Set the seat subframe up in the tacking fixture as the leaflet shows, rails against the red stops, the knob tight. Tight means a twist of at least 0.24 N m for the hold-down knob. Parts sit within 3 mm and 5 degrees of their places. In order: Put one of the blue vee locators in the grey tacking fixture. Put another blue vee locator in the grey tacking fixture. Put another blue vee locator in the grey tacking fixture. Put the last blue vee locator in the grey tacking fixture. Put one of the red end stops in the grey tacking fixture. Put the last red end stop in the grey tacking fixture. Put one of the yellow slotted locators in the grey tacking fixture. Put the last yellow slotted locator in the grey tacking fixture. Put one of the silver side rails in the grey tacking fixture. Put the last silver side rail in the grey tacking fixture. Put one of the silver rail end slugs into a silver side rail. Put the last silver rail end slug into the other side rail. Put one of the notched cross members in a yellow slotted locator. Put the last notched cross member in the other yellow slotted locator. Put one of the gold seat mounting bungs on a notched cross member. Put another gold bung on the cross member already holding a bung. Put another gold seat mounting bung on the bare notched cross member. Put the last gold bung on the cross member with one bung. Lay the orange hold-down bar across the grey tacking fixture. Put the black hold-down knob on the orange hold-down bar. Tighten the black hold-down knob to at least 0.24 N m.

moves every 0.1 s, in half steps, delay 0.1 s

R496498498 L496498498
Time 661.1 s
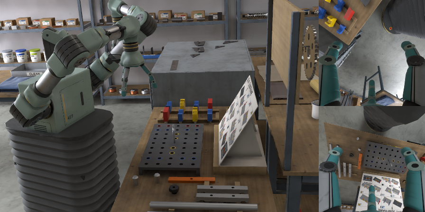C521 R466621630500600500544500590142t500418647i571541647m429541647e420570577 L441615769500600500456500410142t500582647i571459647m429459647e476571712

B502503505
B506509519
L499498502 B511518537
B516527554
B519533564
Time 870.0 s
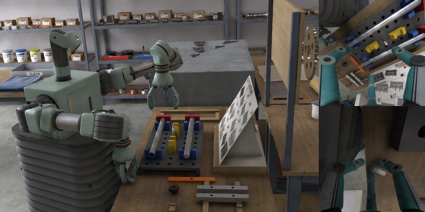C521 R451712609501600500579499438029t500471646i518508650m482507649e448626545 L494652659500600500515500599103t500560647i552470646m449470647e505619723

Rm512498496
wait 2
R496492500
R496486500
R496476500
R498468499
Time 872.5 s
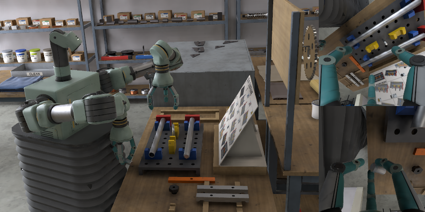C521 R450690609501600500579499438029t500471646i518507650m482507649e444609543 L494652659500600500515500599103t500560647i552470646m449470647e505619723

R496376498
R496392498
R496412500
hold
R497478501
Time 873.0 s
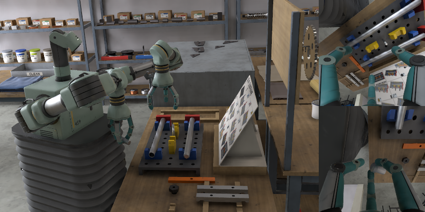C521 R450666609501600500579499438029t500471646i518507650m482507649e436594542 L494652659500600500515500599103t500560647i552470646m449470647e505619723

hold
hold
hold
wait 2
R498498499500502500500
R498498499500506500500
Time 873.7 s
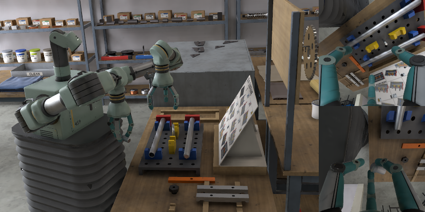C521 R450665609501600500579499438029t500471646i518507650m482507649e435592543 L494652659500600500515500599103t500560647i552470646m449470647e505619723

R500498500500512500500
R502498501500518500500
R504496502500524500500
R505498503500530500500
R505498503499536497500
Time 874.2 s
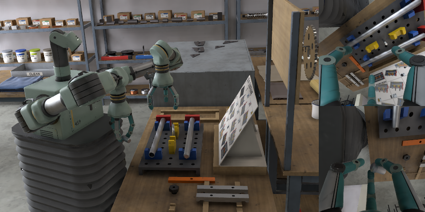C521 R451665610500600500572500430029t500471646i518507650m482507649e436592543 L494652659500600500515500599103t500560647i552470646m449470647e505619723

R507498503499542497500
R510498503499548497500e509512504
R512498503498554499500e512514503
R512498503498558499500e513516506
R512498503498564499500e514514509
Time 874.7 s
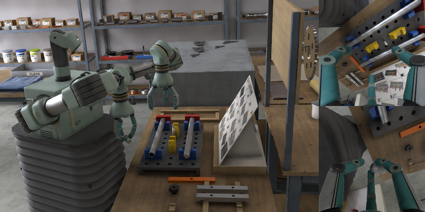C521 R453665610501600499550499413029t500471646i518507650m482507649e437594544 L494652659500600500515500599103t500560647i552470646m449470647e505619723

R513498506498570499500e514514509
R515498505498576499500e515514511
R517498506498580499500e515516511
R517500506498584499500e515516510
R517500506498588499500e515518510
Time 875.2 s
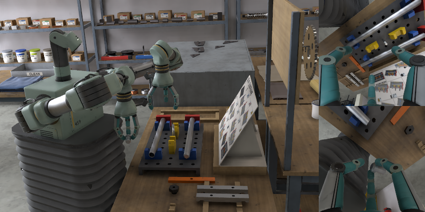C521 R457665611500600497497497400029t500471646i518507650m482507649e440596546 L494652659500600500515500599103t500560647i552470646m449470647e505619723

R517500506497592501500e517520510
R520500505497596501500e517522510
R520500505497600501500e517524510
R520500505497602501500
R518500504497604501500
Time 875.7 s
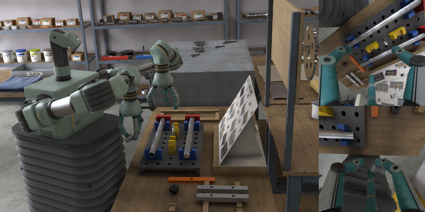C521 R461666613497600496437495423029t500471646i518507650m482507649e443600548 L495652659500600500515500599103t500560647i552470646m449470647e505619723

R518500504499604502500
R520500505499604502500
R520502505499604502500e513534502
R518502504498602504500
R516502503498602504500
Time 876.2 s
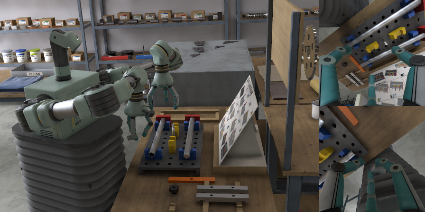C521 R466666614494600499401494485029t500471646i518507650m482507649e445605549 L494652659500600500515500599103t500560647i552470646m449470647e505619723

R516502503501600503500
R516502503502596501500
R514502502502594501500
R513502502501590503500
R513502502501586503500
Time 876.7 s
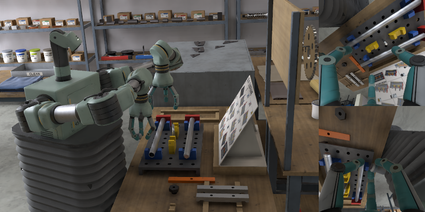C521 R469667615493600503411492545029t500471646i518507650m482507649e447611548 L494652659500600500515500599103t500560647i552470646m449470647e505619723

R513502502501582503500
R513502502502578501500
R511502501502574501500
R509502500503570499500
R507502499502564501500
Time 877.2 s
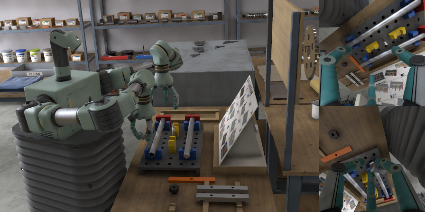C521 R473668615495600508454490588029t500471646i518507650m482507649e447616546 L495652659500600500515500599103t500560647i552470646m449470647e505619723

R506502501502560501500
R506500501502554501500
R506500501503550499500
R504500500501544498500
R503500499501538498500
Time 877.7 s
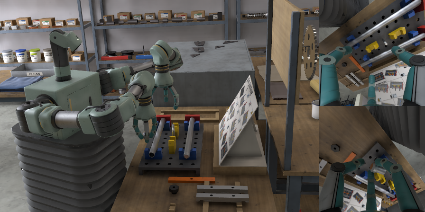C521 R474669615498599511489489599029t500471646i518507650m482507649e448620545 L494652659500600500515500599103t500560647i552470646m449470647e505619723

R503500499500532500500
R502500501502526501500
R500498500500522500500
R500498500500516500500
hold
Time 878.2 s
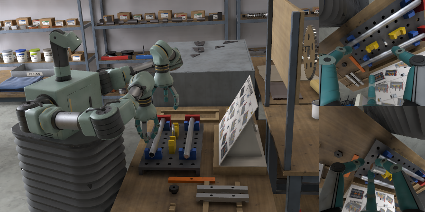C521 R476670616501599511513489599029t500471646i518507650m482507649e448622545 L495652659500600500515500599103t500560647i552470646m449470647e505619723

hold
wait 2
R495496497
R495502496
R494528490
R494562484501502498500
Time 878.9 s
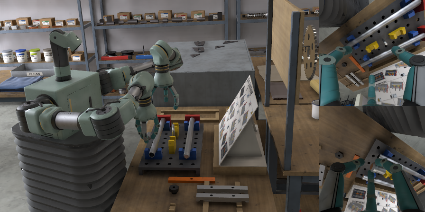C521 R476670615501599511515489598029t500471646i518507650m482507649e448622545 L495652659500600500515500599103t500560647i552470646m449470647e505619723

R494594480
R494608480
R494604484
R495590491
R497562507
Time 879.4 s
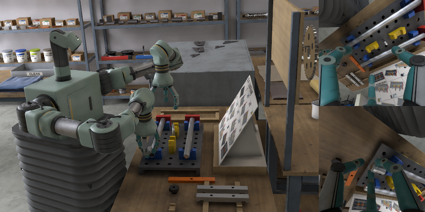C521 R475687612502599511516489598029t500471646i518507650m482507649e446634542 L495652659500600500515500599103t500560647i552470646m449470647e505619723

R499536520
R501514525
R501502521
R498498513
R497496505503500499500
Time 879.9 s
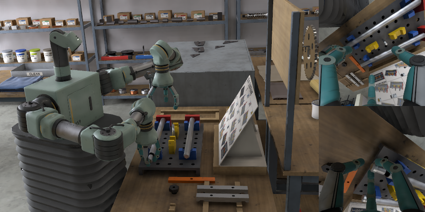C521 R476696614502599511516489598029t500471646i518507650m482507649e447640544 L494652659500600500515500599103t500560647i552470646m449470647e505619723

hold
hold
hold
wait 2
R499498502
R501496507
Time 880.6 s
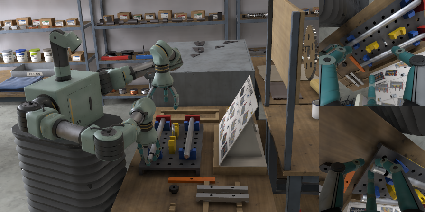C521 R476696616502599512516488598029t500471646i518507650m482507649e447641544 L494652659500600500515500599103t500560647i552470646m449470647e505619723

R502496510
R503496512
R500496513
R500498513
R499498515
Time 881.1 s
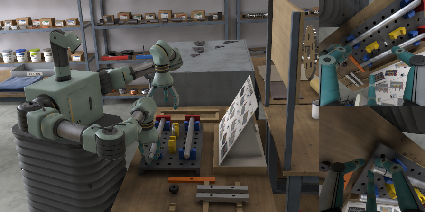C521 R476696618502599512516488598029t500471646i518506650m482507649e448641546 L495652659500600500515500599103t500560647i552470646m449470647e505619723

R499498515
R499496515
R498496513
R498496513
R500496513
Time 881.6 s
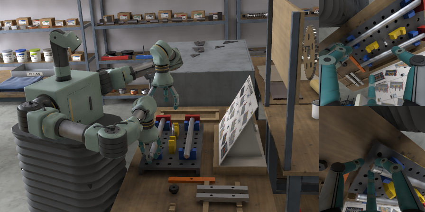C521 R477696621502599512516488598029t500471646i518506650m482507649e450641548 L495652659500600500515500599103t500560647i552470646m449470647e505619723

R500498513
R500498513
R499498511
R498496508
R499496506
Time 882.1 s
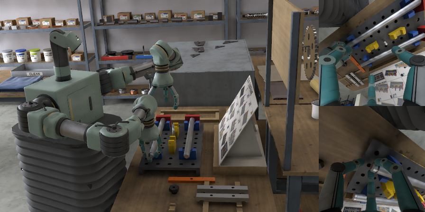C521 R477696624502599512516488598029t500471646i518506650m482507649e451641551 L494652659500600500515500599103t500560647i552470646m449470647e505619723

hold
R498496504
hold
hold
hold
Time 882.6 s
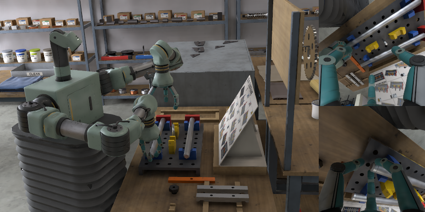C521 R477696624502599512516488598029t500471646i518506650m482507649e451641552 L494652659500600500515500599103t500560647i552470646m449470647e505619723

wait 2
R498498499i493499498m506499498
Ri499500500m501500500
Rt500498500i501501500m499501500
Rt500497500i502502500m498502500
Rt500496500i503503499m497503499
Rt500493500i507506498m493505499
Rt500493500i510509497m489508498
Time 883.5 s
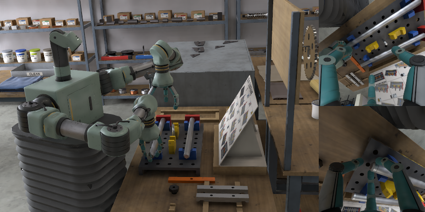C521 R478696624502599512516488598034t500468646i521507650m480508649e451641552 L494652659500600500515500599103t500560647i552470646m449470647e505619723

Rt500497500i507507498m492507498
Rt500502500i503505499m496504499
Rt500505500i499502499m500502499
Rt500505500
Ri499500500m501500500
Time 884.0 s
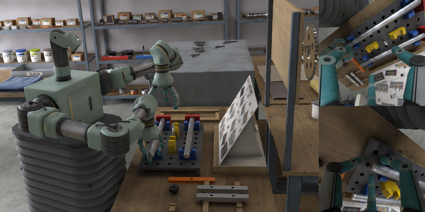C521 R478696624502599512516488598051t500465647i529516647m472516647e451641552 L494652659500600500515500599103t500560647i552470646m449470647e505619723

R496492498
R496480498
R495460496
R495438496
R496422494
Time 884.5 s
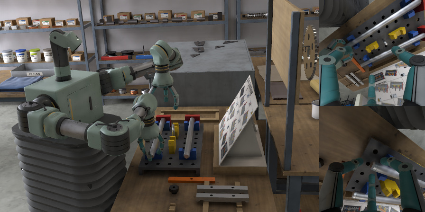C521 R477693624502599512516488598047t500468646i528516647m472516647e451640551 L495652659500600500515500599103t500560647i552470646m449470647e505619723

R497418496
R497426496499500502500
R496444498
R498462499
hold
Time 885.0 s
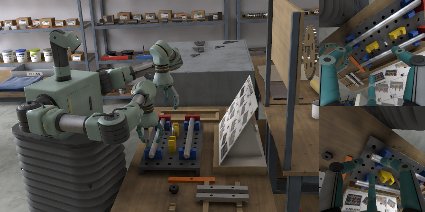C521 R477679623502599512516488598047t500468646i528516647m473516647e452630551 L494652659500600500515500599103t500560647i552470646m449470647e505619723

R498490499
hold
hold
hold
B499506508
B497516523
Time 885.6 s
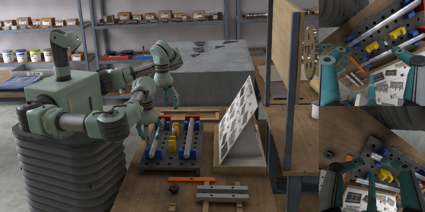C521 R477677623502599512516488598047t500468646i528516647m473516647e452628551 L494652659500600500515500599103t500560647i552470646m449470647e505619723

B494528541
B491538556
B489546566
B488549570
B488547568
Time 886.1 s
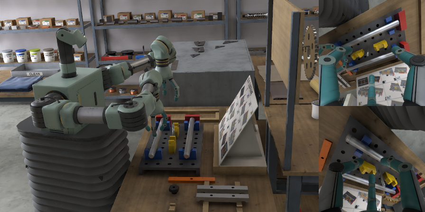C521 R482677646500599512504488599047t500468646i528516647m473516647e469628577 L495652683500600500503500600103t500560647i552470646m449470647e496619754

B490541561
B492533548
B495522532
hold
hold
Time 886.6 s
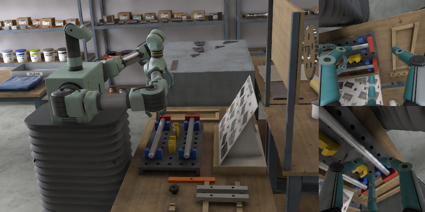C521 R484677689498599511483489598047t500468646i528516647m473516647e484628612 L489652729500600499481501598103t500560647i552470646m449470647e478619791

hold
hold
hold
hold
hold
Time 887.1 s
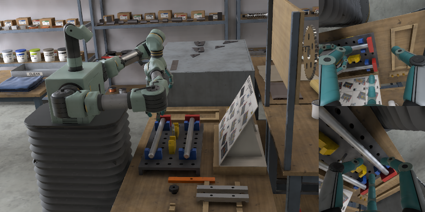C521 R484677689497599512482488598047t500468646i528516647m473516647e485628613 L489652728500600500481500598103t500560647i552470646m449470647e477619793

hold
hold
hold
hold
hold
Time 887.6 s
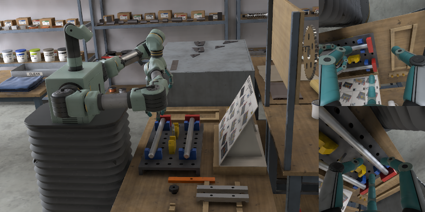C521 R484677689498599512482488598047t500468646i528516647m473516647e485628613 L489652728500600500481500598103t500560647i552470646m449470647e477619792

R499484497t500495500i504502500m496503500
R502472487t500486500i511507500m488507500
R512464461498504499500t500479500i518510500m482511500
R524470432498506499500t500482500i516509500m484509500
R538486403496508500500
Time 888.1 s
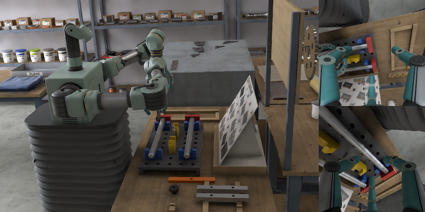C521 R485675689498599512482488598064t500459647i534520647m466520647e484626612 L489652729500600500481500598103t500560647i552470646m449470647e477619793

R545506382496510500500
R550520373496510500500
R549526370496512500500
R550528371496512500500
R549528370494512499500
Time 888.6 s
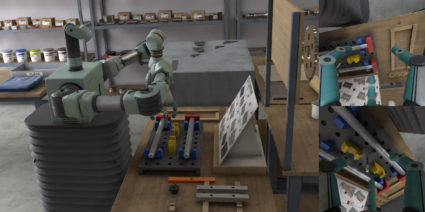C521 R494675666498600509489491599093t500445647i547527647m453527647e479625593 L489652729500600500481500598103t500560647i552470646m449470647e477619793

R549528370494510499500
R549528370494510499500
R550528371494512499500
R550528371494512499500
R550528371494512499500
